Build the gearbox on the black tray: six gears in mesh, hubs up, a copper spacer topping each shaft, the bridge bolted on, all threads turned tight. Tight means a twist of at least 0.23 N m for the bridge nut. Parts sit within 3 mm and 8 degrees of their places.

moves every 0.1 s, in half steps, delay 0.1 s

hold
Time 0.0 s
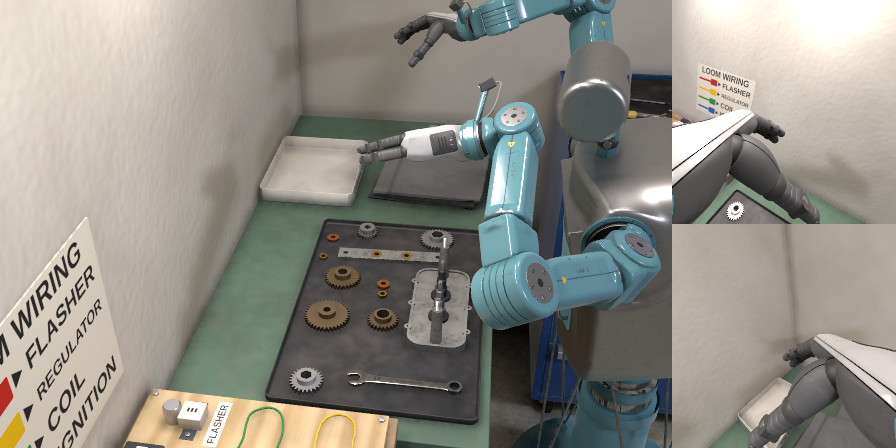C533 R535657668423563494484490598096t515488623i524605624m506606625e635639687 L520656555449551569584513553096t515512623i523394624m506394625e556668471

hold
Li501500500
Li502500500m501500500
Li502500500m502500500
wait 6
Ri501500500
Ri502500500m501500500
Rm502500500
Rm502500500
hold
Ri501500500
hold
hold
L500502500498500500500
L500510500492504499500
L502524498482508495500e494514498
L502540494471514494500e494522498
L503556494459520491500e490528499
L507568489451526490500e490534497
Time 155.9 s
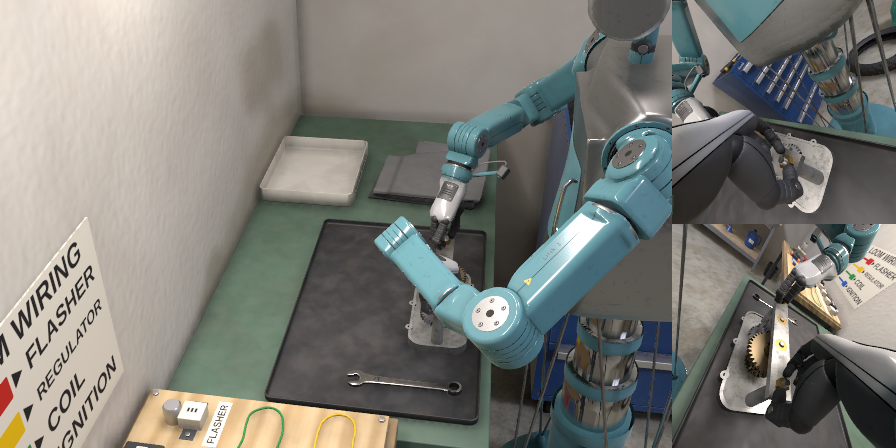C533 R552739601501600502460502408010t518529606i518565608m506543572e609690674 L542739549499600500442499418010t518471607i518436607m507457567e556685468

R498498496498378500500 L500500498500422500500i499499501m500500506
R500498496498376498500 L500500500500420500500m500499504
R502498498498376498500 L500500500500418500500m500499503
R502500498500376498500 L500500500500418500500
R502500498500376500500 L500500498500418500500
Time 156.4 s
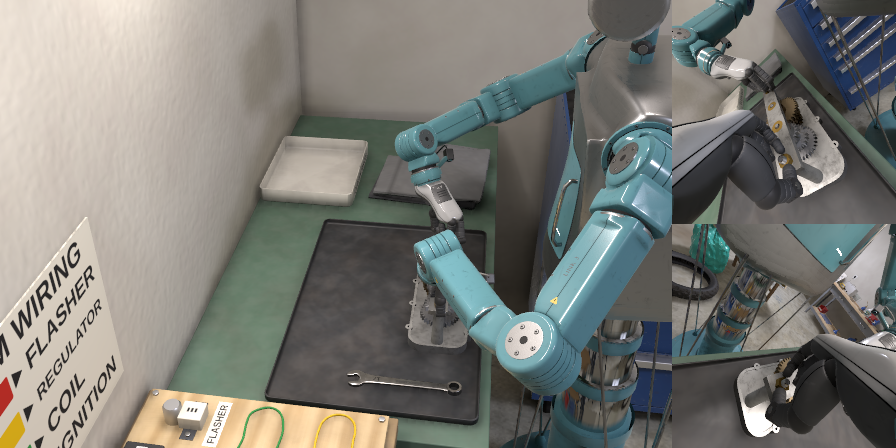C533 R552739600500600500563500422010t518529606i518565608m506543574e587686663 L542739549500600499510499401010t518471607i517435608m507456574e566687458

R502500498502382500500 L500500498500422500500
R502500500502424500500 L498500500502450500500
R500500500502470500500 L498500500502480502500
hold
L500502500498500500500
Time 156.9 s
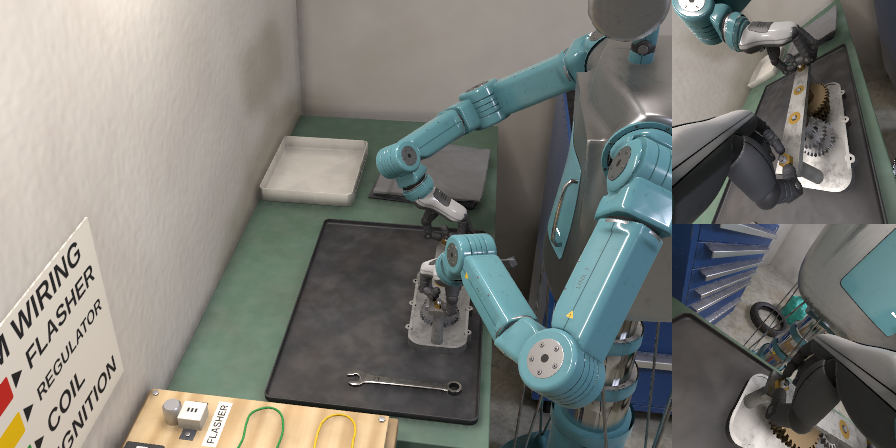C533 R552739600500600500595500468010t518529606i518565608m506543574e577684653 L542739549500600500546500411011t518471607i517435608m507456574e573692457

R500500500
L500500500
hold
Rt500505501i500495500 Lt500495500i501505500
R500500500500502500500 L500500500502502500500
R500500500500508500500t500503500i500498499 L500500500502510500500t500499499i500501499
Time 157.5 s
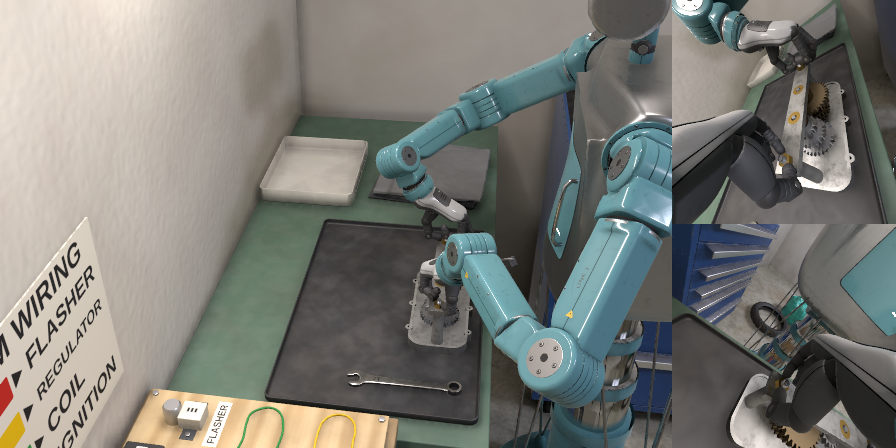C533 R552738600500600500594500467005t518532607i518562608m506543574e577684653 L542739549500600500545500411006t518468607i518438608m507456574e572692458

R500500500500516500500t500500499i500499499 L500500500500518500500t500498498i500502498m500500499
R500500500500544500500t501503497i501496497m500500498 L498500500500530500500t500495497i501505497m500500497
R500500500500584500500t501506496i501494496m500500497 L500500500500544500500t500493497i501506497
R498502500500612500500i501494497m500500497 L500500502500556500500m500500497
R498502502500622500500t500507497i501493497m500500497 L500500502500560498500t500493497i501507498m500500497
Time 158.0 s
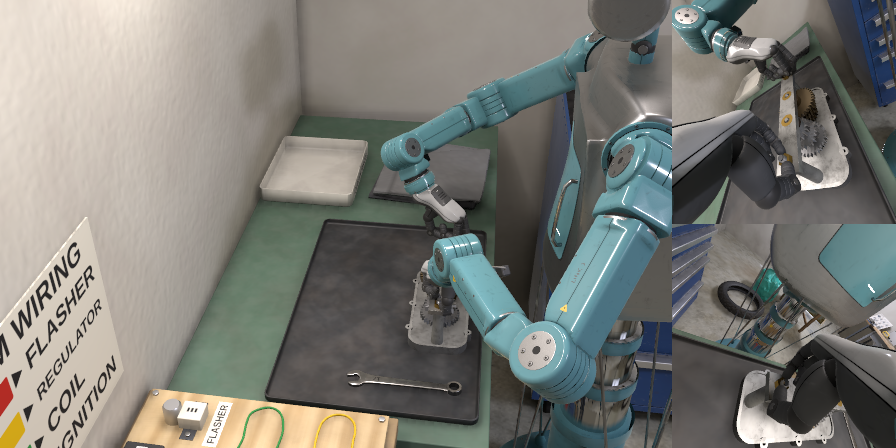C533 R552739600500600501564500423004t518533605i518561607m507543571e586687662 L542739549500600500515500401005t518467606i518439607m507456571e567687457

R498500502500624502500m500500497e590508569 L500500502500560498500m500500497
R498502502500624502500m500500497 L500500502500560500500m500500497
R498502502498624500500m500500497 L500500502500560500500t501492496i501506497m500500497
R498502502498620500500 L500500502500558500500
R500502502498620502500m500500497 L502500502502558500500m500500497
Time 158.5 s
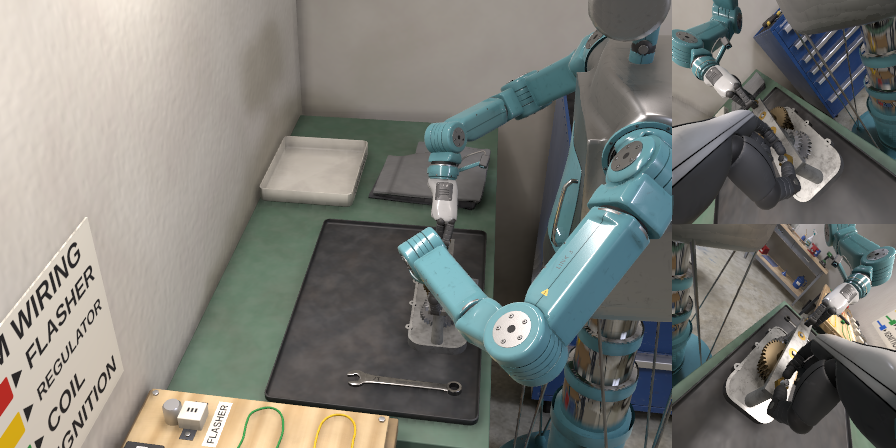C533 R552739601501600501461501408004t518533606i518561607m507543567e608689675 L542739549500600500463500407005t518467607i518439607m507456566e558684463

R500502502500622502500e572558468 L502500502502560500500
R500502502500624502500 L502500502500560500500
R498502502500624502500m500501498 L502500502498560500500t500493496m500499498
R498502502500626502500 L502500500500560500500
R498502502500626502500 L502500500500562500500
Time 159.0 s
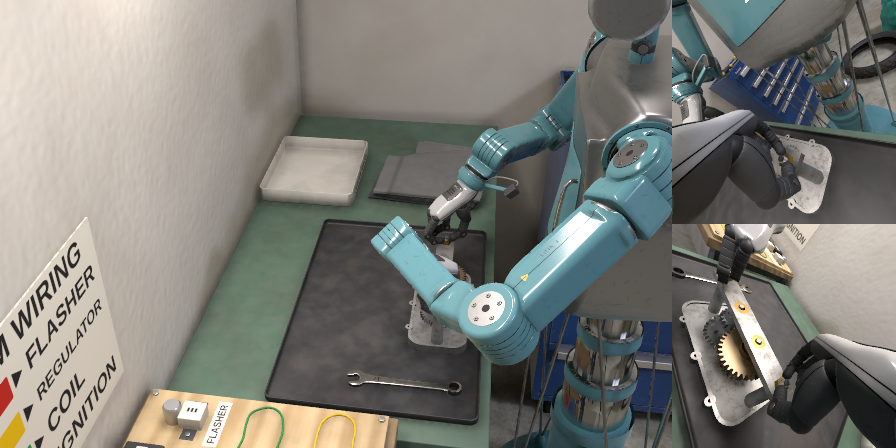C533 R552739601500600500400500492005t518533606i518561607m507544563e622707657 L542739549500600500421500439005t518468606i518440607m507455563e551683474

R500500502500604500500 L502500500500550500500i501505497
R500500502500558500500 L502500502498526500500
L500500502498508500500
hold
R498500502502500500500
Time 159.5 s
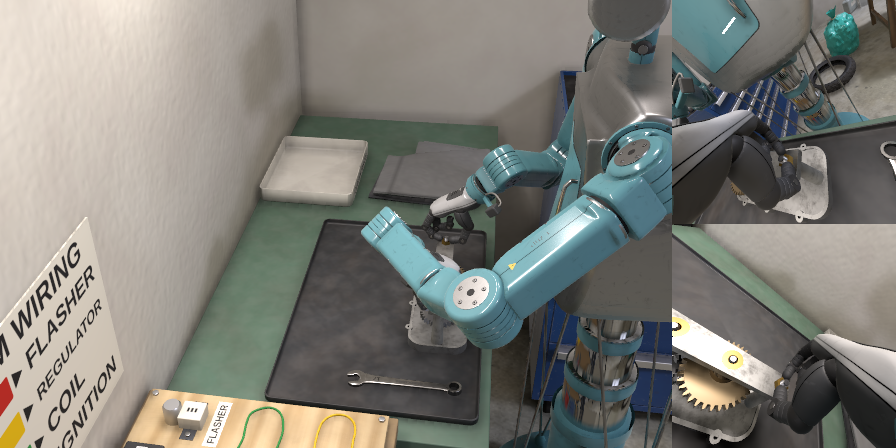C533 R552738601500600499408500538005t518533606i518561607m507544563e624714642 L542739549501600500409501459005t518468606i518440607m507455563e548683480

hold
Rt500506498i501494497m500501500 Lt501494497i501504498
R498502502500498500500t500502499i500498499m500501500 L502502500500498500500t500498499i500502499
R498502502500494500500t500499500i500501500m500499500 L502502500500496500500t500501500i500499500
R498504502502488500500m500499500 L500502500500488500500
R498504500502476500500t500498500i500503500 L500502500500478500500t500502500i500497500
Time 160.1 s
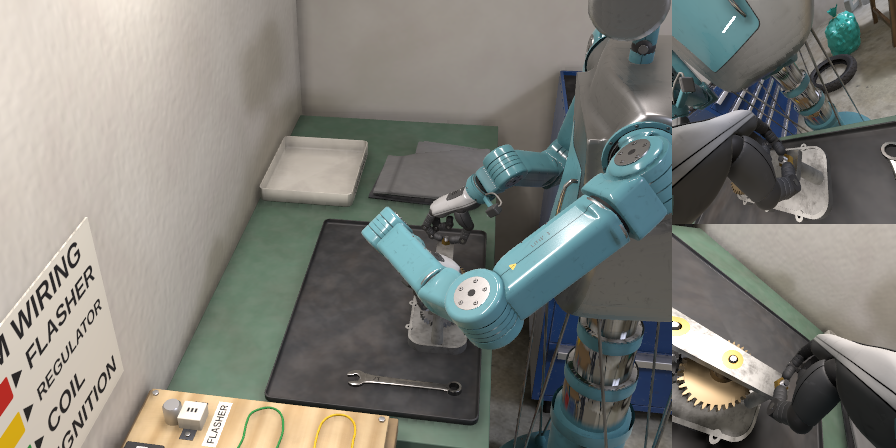C533 R552738601500600500407500536006t518532606i518561607m507544563e624714643 L542739549501600500410501457006t518468607i518439607m507455563e549683479

R498502500500442498500t500497500e496472571 L500502500500454500500t500503501
R498502500500406498500 L500502500500430502500t500503500
R498500500500384500500 L498500498500416502500
R500500498500380500500t499499500 L498500498500414500500t500500499i500499500m500500501
R500498498498380498500 L498500498500414500500m500501504
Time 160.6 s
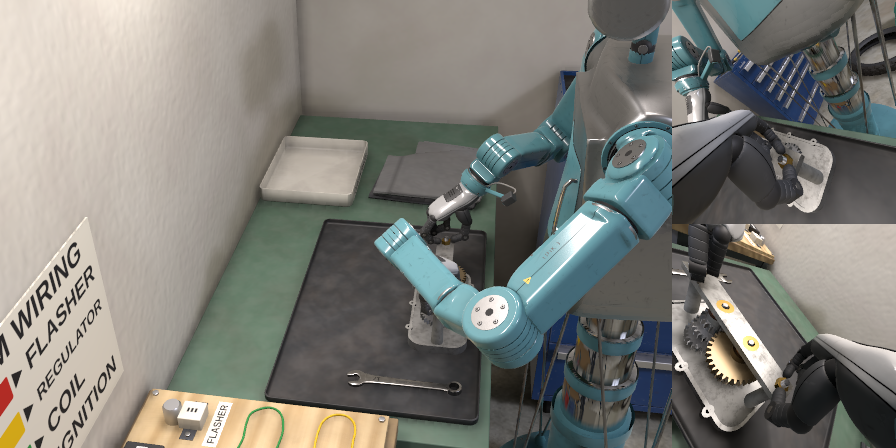C533 R552739601500600501405501468010t518529606i518564607m507544563e620701666 L542739549500600500445500417011t518472607i518437607m507455563e557684466

R500498498498380498500t500501500i500501500m500500504 L498500500500414500500m500501506
R498498500498380500500t500501500m500500506 L500500500500414500500m500500506
R498498500498380500500m500500506 L500500500502414500500m499500506
R498498498498380498500m500500506 L500500498502414500500m499500505
R500498496498384498500m500500505 L500500498500416500500m500500504
